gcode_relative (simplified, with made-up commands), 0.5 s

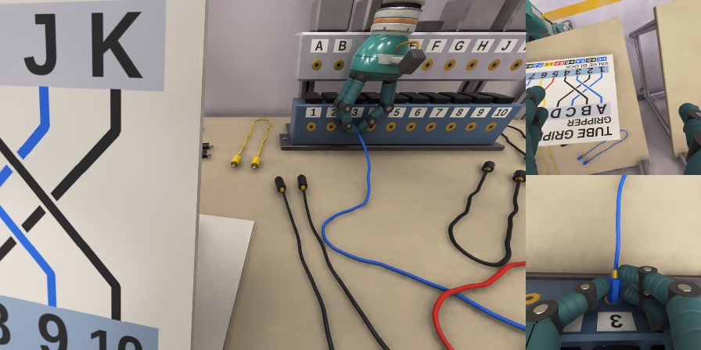R 558 -188 63, -1 7 -100, -10 99 7, 7, tips 0 -11 144, 12 12 145, -12 13 146. L 267 449 370, -1 1 -100, 30 95 1, 126, tips 0 75 145, 12 -74 147, -12 -74 147. Base. Head 0 36. Camera 196 0 202, 81 0 -58, 0 -100 0

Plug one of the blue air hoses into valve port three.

T1 G91 G1 X0.0 Y0.0 Z0.0 A0.0 B0.0 C0.0 S23.0
T1 M100 (thumb) 0.0 -18.2 6.5
T1 M100 (index) 0.0 15.0 4.0
T1 M100 (middle) 0.0 15.1 5.0
M100 (base) -0.3 0.0 0.0
